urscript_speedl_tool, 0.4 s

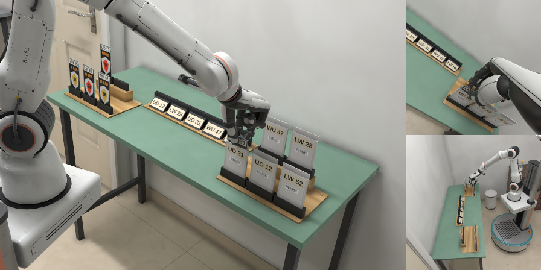R 130 610 1050, 6 99 9, 63 -10 77, 0, tips 21 56 176, 34 77 178, 3 76 178, -14 59 81, -30 54 76. Base. Camera 770, 3 50 86, 100 -5 0

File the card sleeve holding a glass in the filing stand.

speedl(in_tool([0.000, 0.000, 0.000, 0.00, 0.00, 0.00]), a=5)
rq_move(223)
set_thumb([0.000, -0.022, 0.002])
set_index([0.000, 0.017, 0.001])
set_middle([0.007, 0.025, -0.001])
set_ring([0.002, -0.004, 0.014])
set_little([-0.003, 0.000, 0.013])
set_base([0.000, 0.000, 0.000])
